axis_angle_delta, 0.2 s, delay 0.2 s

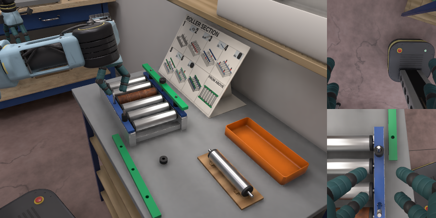R 421 -256 956, -16 -42 -89, -94 33 2, 35, tips 18 -25 131, 19 26 131, -19 25 131, -19 -25 131. L 330 291 993, 0 0 -100, 0 -100 0, 112, tips 19 66 131, 19 -66 131, -19 -66 131, -19 66 131. Base. Camera -51 -958 1482, 57 57 -59, 70 -71 0

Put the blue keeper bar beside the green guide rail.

right position: 1.5 3.0 0.1; rotation: -0.99 0.10 0.01 3.1; thumb: 0.0 0.0 0.0; index: 0.0 0.0 0.0; middle: 0.0 0.0 0.0; ring: 0.0 0.0 0.0
left position: -0.1 0.1 0.0; rotation: -0.91 -0.40 0.09 0.1
base: 0.0 0.0 0.0
